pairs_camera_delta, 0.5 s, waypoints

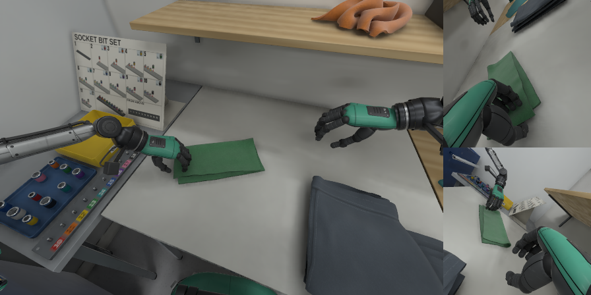R 286 -20 480, -35 48 80, -87 -48 -10, 34, tips 14 22 124, 21 71 126, 4 71 125, -12 72 122, -27 74 109. L -143 66 559, 9 61 79, -98 17 -2, 32, tips 15 -23 124, 21 -70 126, 4 -70 125, -13 -71 122, -28 -73 110. Base. Head 8 42. Camera 1287, -2 -65 -76

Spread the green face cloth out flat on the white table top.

R: position x=+0 y=+0 z=+0 grip=-1 thumb thumb_x=+0 thumb_y=+0 thumb_z=+0 index index_x=+0 index_y=+0 index_z=+0 middle middle_x=+0 middle_y=+0 middle_z=+0 ring ring_x=+0 ring_y=-1 ring_z=+0 little little_x=+0 little_y=+0 little_z=+0 | L: position x=+0 y=+2 z=+3 grip=+1 thumb thumb_x=+0 thumb_y=+0 thumb_z=+0 index index_x=+0 index_y=+0 index_z=+0 middle middle_x=+0 middle_y=-1 middle_z=+0 ring ring_x=+0 ring_y=+0 ring_z=+0 little little_x=+0 little_y=+0 little_z=+0 | base forward=+0 left=+0 turn_left=+0.0 | head pan=-0.1 tilt=+0.0
